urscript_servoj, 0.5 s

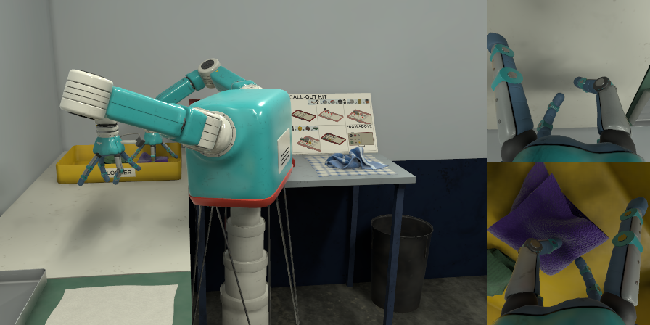R joints 99 68 -115 95 -82 62 109, 500 -388 41, 5 -13 -99, -36 92 -14, 32, tips 0 -23 123, 93 0 112, 0 23 123, -92 0 112. L joints 106 81 -92 136 -73 76 -133, 325 256 160, 0 0 -100, -90 43 0, 25, tips 0 19 123, 95 0 110, 0 -19 123, -96 0 109. Torso joints 380. Base. Camera -384 1455 573, 25 -93 -26, -97 -26 0
servoj([1.7237, 1.1949, -1.9996, 1.6497, -1.4308, 1.0747, 1.9094]) # right
rq_move(189) # right
set_thumb([0.000, -0.023, 0.123]) # right
set_index([0.093, 0.000, 0.112]) # right
set_middle([0.000, 0.023, 0.123]) # right
set_ring([-0.092, 0.000, 0.112]) # right
servoj([1.8509, 1.4162, -1.6035, 2.3735, -1.2817, 1.3310, -2.3238]) # left
rq_move(204) # left
set_thumb([0.000, 0.019, 0.123]) # left
set_index([0.095, 0.000, 0.110]) # left
set_middle([0.000, -0.019, 0.123]) # left
set_ring([-0.096, 0.000, 0.109]) # left
set_torso([0.380])
set_base([0.000, 0.000, 0.0000])

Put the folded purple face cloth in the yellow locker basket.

servoj([1.7287, 1.1890, -1.9983, 1.6692, -1.4380, 1.0758, 1.9368]) # right
rq_move(162) # right
set_thumb([0.000, -0.029, 0.123]) # right
set_index([0.094, 0.000, 0.110]) # right
set_middle([0.000, 0.030, 0.123]) # right
set_ring([-0.096, 0.000, 0.108]) # right
rq_move(205) # left
set_index([0.097, 0.000, 0.108]) # left
set_middle([0.000, -0.019, 0.122]) # left
set_ring([-0.096, 0.000, 0.108]) # left
